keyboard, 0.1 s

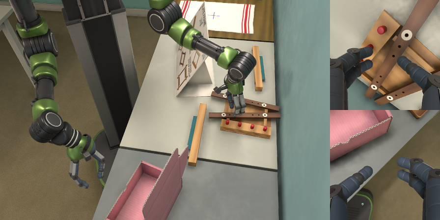R -297 876 464, 17 87 -47, -78 -17 -60, 38, tips 0 -28 145, 12 27 146, -12 27 146. L 224 933 787, 9 96 -27, -27 28 92, 38, tips 0 28 146, 12 -27 147, -12 -27 147. Base. Camera 1008, -5 76 65, 100 6 0

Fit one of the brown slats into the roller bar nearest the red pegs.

L> d11 w9 i2 e4
